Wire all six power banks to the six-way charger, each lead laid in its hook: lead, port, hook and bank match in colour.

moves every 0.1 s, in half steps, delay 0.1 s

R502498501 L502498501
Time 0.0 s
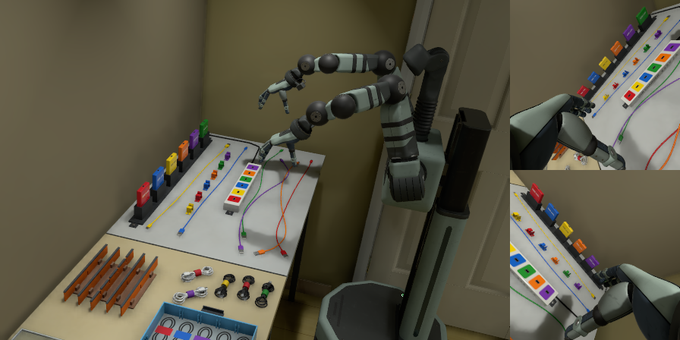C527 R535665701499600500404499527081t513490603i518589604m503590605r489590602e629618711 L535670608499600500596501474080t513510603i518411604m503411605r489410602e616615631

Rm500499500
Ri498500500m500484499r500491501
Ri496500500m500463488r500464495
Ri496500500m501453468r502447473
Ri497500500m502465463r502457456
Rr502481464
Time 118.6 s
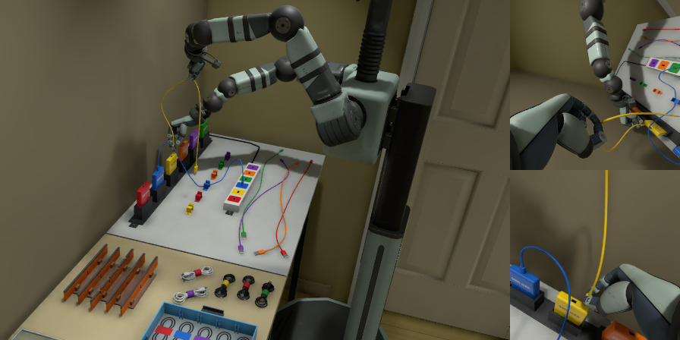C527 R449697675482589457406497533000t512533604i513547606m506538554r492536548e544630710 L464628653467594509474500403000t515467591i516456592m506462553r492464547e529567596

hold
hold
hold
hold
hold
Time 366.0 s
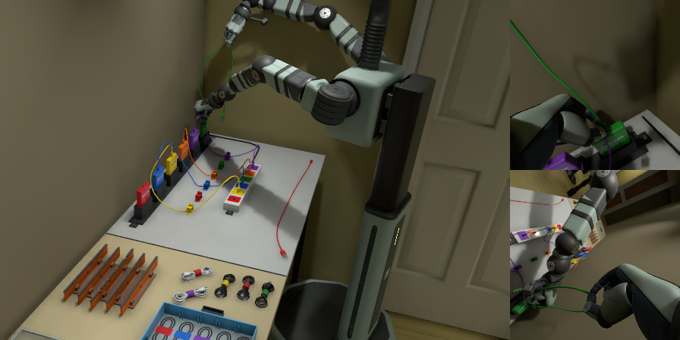C527 R490625749467594509473500404000t515533591i516544592m506538553r491536547e579590747 L470699752503591542598505482000t513469605i514455606m506462554r492465549e523621672

hold
hold
hold
hold
hold
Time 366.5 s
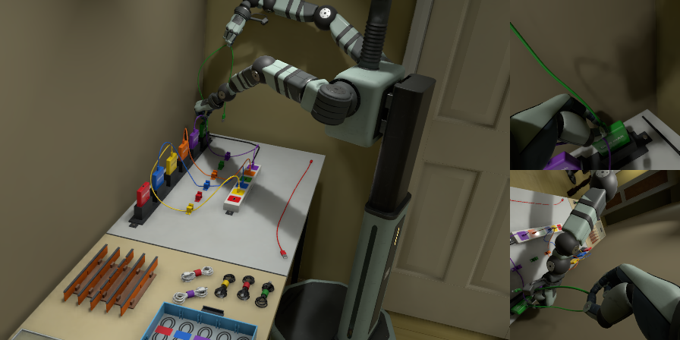C527 R490625749467594509473500404000t515533591i516544592m506538553r491536547e579590747 L470699752503591542598505482000t513469605i514455606m506462554r492465549e523621672

L502502496499500497500t501490497i502511496r500499499
L502506496499500493500t502484494i503517493
L503508497498500490500t502480492i504521491
L503508497498500490500m500500499
Li503521490r500500499
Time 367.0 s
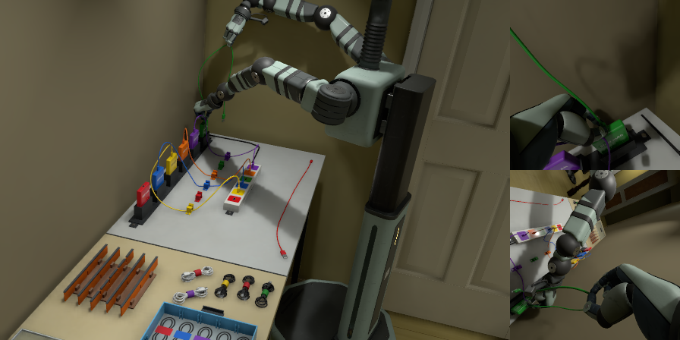C527 R490625749467594509473500404000t515533591i516544592m506538553r491536547e579590747 L470699752507591542598500483000t513469604i514456606m506462554r492464548e523623672

Lt503479492i504521490
hold
hold
hold
hold
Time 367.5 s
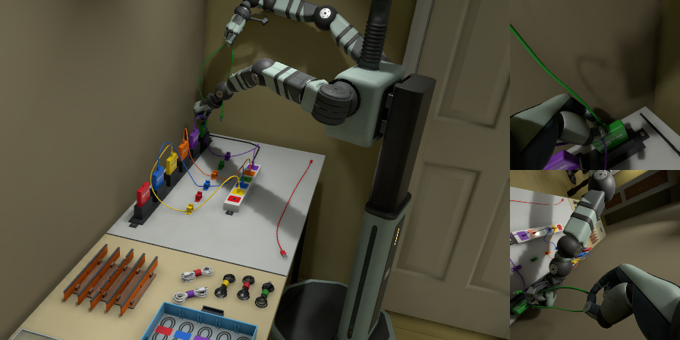C527 R490625749467594509473500404000t515533591i516544592m506538553r491536547e579590747 L470699752509591541598498483000t512469605i514457606m506462553r492464547e523623672

hold
hold
hold
L505510498499502497500
L505512498498502495500
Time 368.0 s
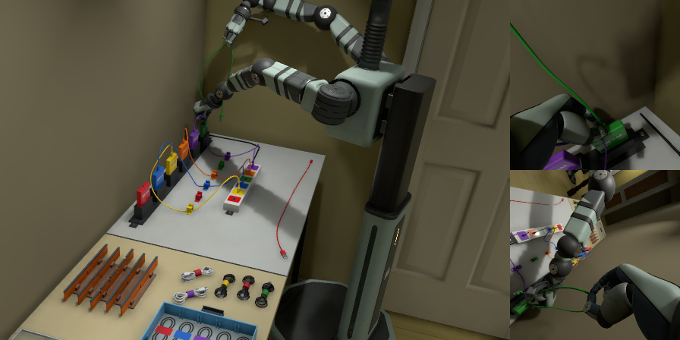C527 R490625749467594509473500404000t515533591i516544592m506538553r491536547e579590747 L470699752509591541598498483000t512469605i514457606m506462553r492464547e523623672

L508514497496500494500
L508514497498500495500
L508516497498500495500
L510518498498502495500
L510518498496502494500
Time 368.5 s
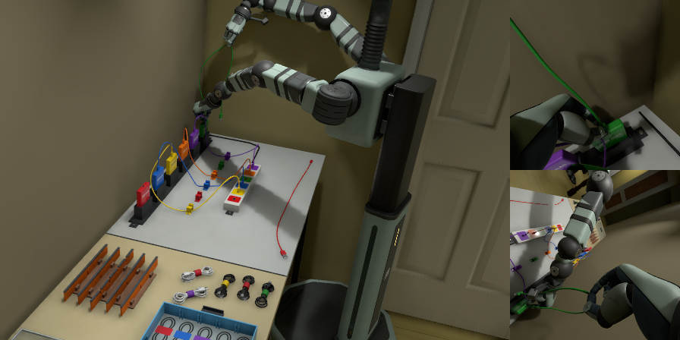C527 R490625749467594509473500404000t515533591i516544592m506538553r491536547e578590747 L470700752512591540598495483000t512469605i514457606m506462553r492464547e523626673

L511518496496500494500
L512516497498500495500
hold
hold
hold
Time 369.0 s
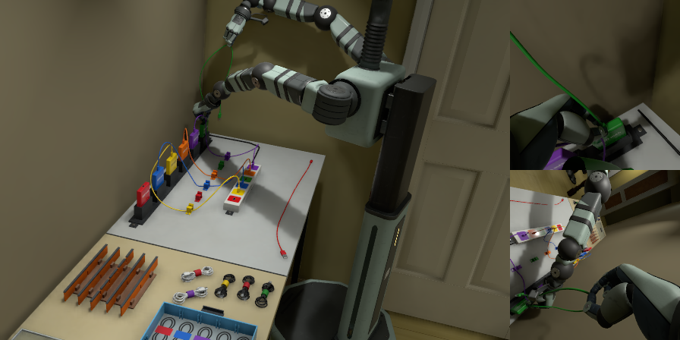C527 R490625749467594509473500404000t515533591i516544592m506538553r491536547e578590747 L470701752515591540598492483000t512469605i514457606m506462553r492464547e523627673

hold
hold
hold
hold
L512518499
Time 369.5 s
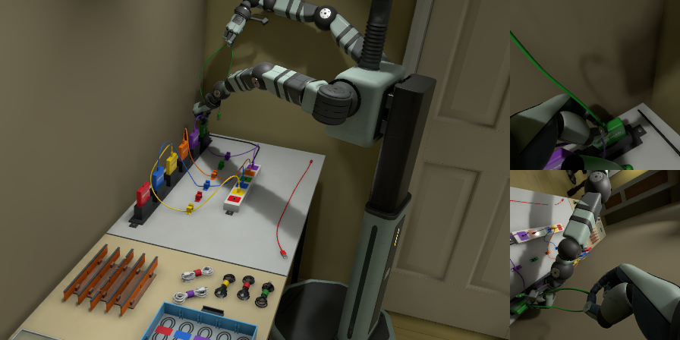C527 R490625749467594509473500404000t515533591i516544592m506538553r491536547e578590747 L470701752515591540598492483000t512469605i514457606m506462553r492464547e523627673

L512522499
L514524498
hold
L512520499
L510516498
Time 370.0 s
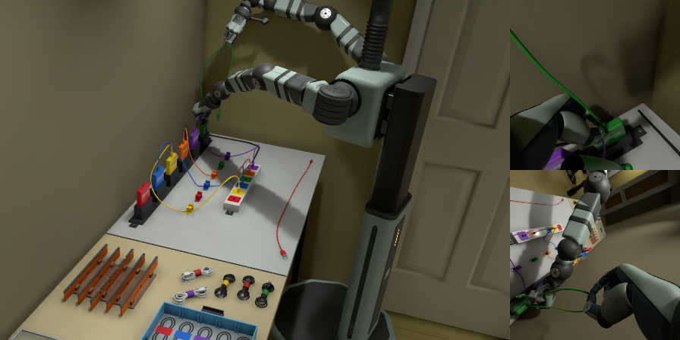C527 R490625749467594510473500404000t515533591i516544592m506538553r491536547e578590747 L470701752514591540598492483000t512469605i514457606m506462553r492464547e523628673

L506510496
L503504497
L503502497
hold
hold
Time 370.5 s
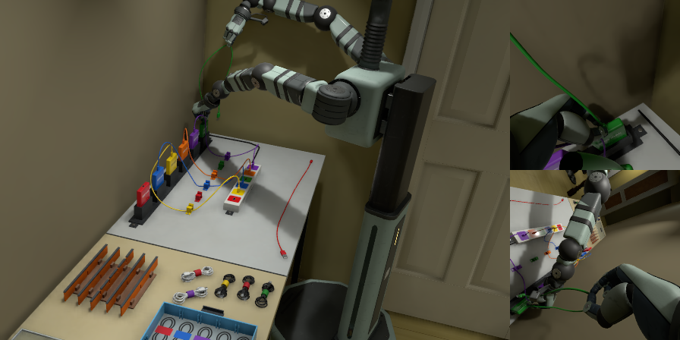C527 R490625749467594509473500404000t515533591i516544592m506538553r491536547e578590747 L470701752516591539598491482000t512469605i514457606m506462553r492464547e523627673

hold
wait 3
L504502495
hold
hold
hold
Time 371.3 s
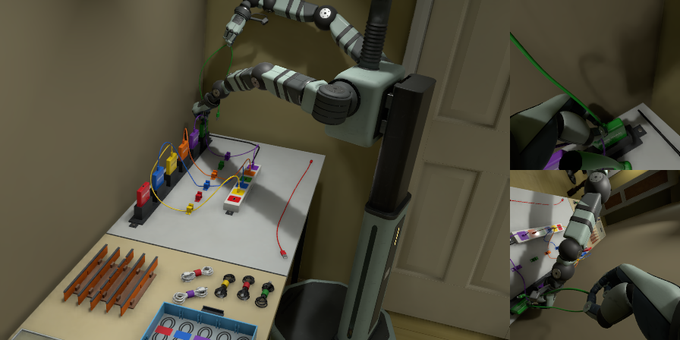C527 R490625749467594509473500404000t515533591i516544592m506538553r491536547e579590747 L470701752516591539598491482000t512469605i514457606m506462553r492464547e523627673

hold
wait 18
Lt502486496i503513495
Lt500498499i500502499
Lt499501500i497500500
Li493499500
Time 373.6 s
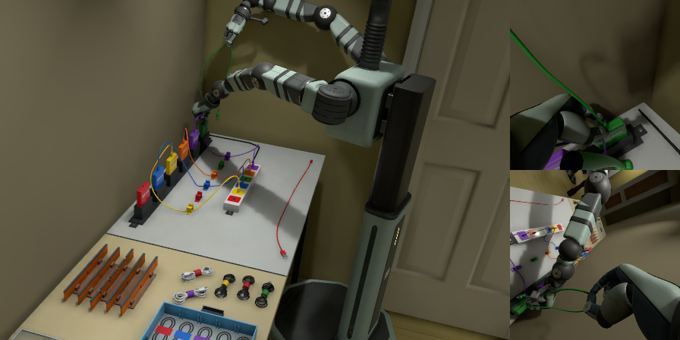C527 R490625749467594509473500404000t515533591i516544592m506538553r491536547e579590747 L470701751516591539598491483000t514470605i520457606m506462553r492464547e523627673

Lt499501500i498500500
Li499500500
Lt500504499i499496499
Lt501507499i499487499m500501504r500501503
Lt501509499i499485497m500500505r500501504
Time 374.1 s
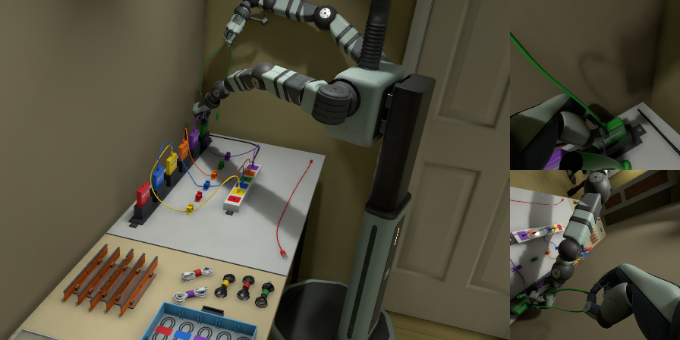C527 R490625749467594509473500404000t515533591i516544592m506538553r491536547e579590747 L470701752516591539598491482001t512472605i514454606m506462553r492464547e523627673

Lt501508500i499486498m500501505r500500505
Lt500504500i499495500m500500503r500501505
Lt500501500m500501504r500501504
Li500502501r500501503
Lm500500502
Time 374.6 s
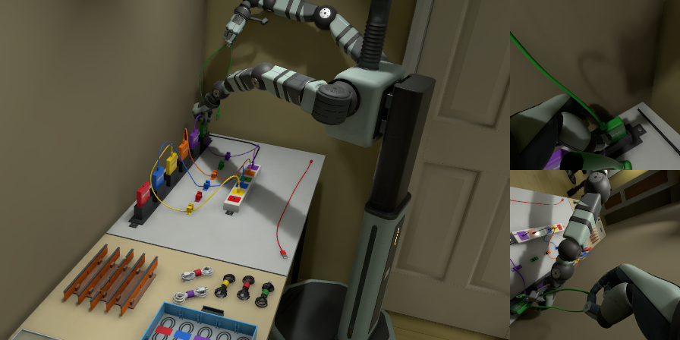C527 R490625749467594509473500404000t515533591i516544592m506538553r491536547e579590747 L470701752516591539598490482017t512481604i512439604m506463560r492466554e523627673

Lm500499501
L503496497
L503494497
L502494495
L502494495
hold
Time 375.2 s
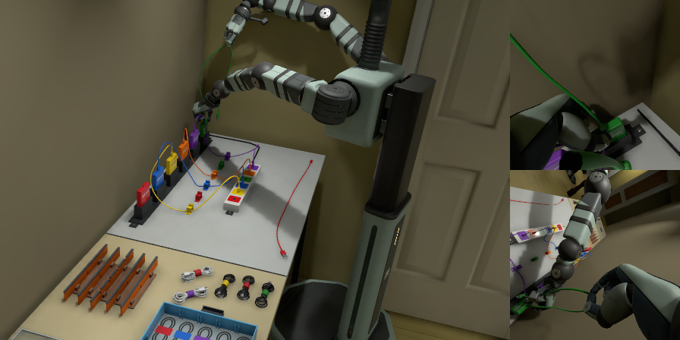C527 R490625749467594509473500404000t515533591i516544592m506538553r491536547e579590747 L470701752516591539598491482016t512481604i512441605m506463562r492466555e523627673

hold
hold
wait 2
L504494495t500498500i500501500
L507490494t500496500i500503500
Lt500496500
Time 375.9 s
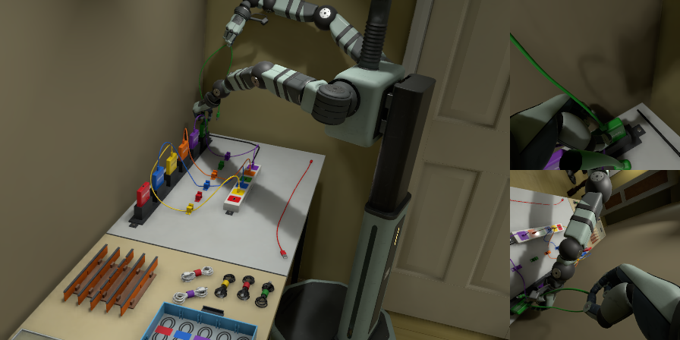C527 R490625749467594509473500404000t515533591i516544592m506538553r491536547e579590747 L471700752516591539598491482015t513480604i512441605m506463562r492466555e523626673

L502496495t500496500i500503500
Lt500496500i500503500
Li500503500
Lt500497500i500503500
Lt500497500i500503500
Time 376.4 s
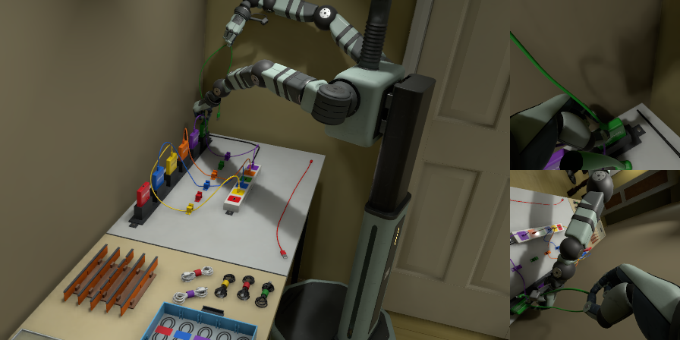C527 R490625749467594509473500404000t515533591i516544592m506538553r491536547e579590747 L471699752516591539598491482007t513474604i513446605m506463562r492466555e523625673

Lt500497500i500503500
Lt500497500i501504500
Lt500497500
Lt500497500i501504500
Lt500496500i500503500
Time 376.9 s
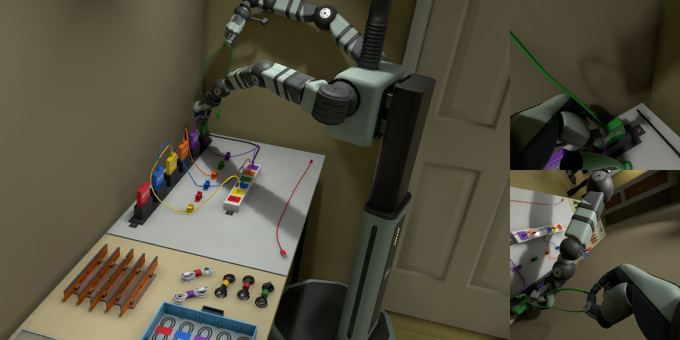C527 R490625749467594509473500404000t515533591i516544592m506538553r491536547e579590747 L471699752516591539598491482001t513470604i514450605m506463562r492466555e523625673

Li500504500
Lt499500500i500501500
Lt500496498i500504498r500500499
Lt501492497i501508497m500500497r500500497
L504502495t502486494i503513494
L504504495501502498500t502482493i503517493
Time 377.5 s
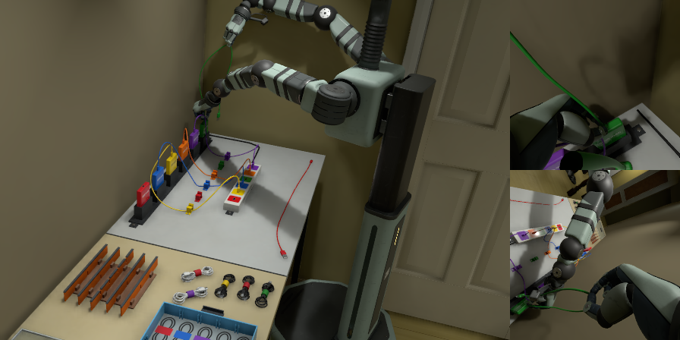C527 R490625749467594509473500404000t515533591i516544592m506538553r491536547e579590747 L471699752516591539598491482000t513468604i514453605m506463560r492466554e523625673

L503506497i503517492m500500497r500500498
L503508497499500497500t502483493r500500498
L506510496m500500497r500500498
L506514496499502497500r500500498
L506514496m500500498r500500498
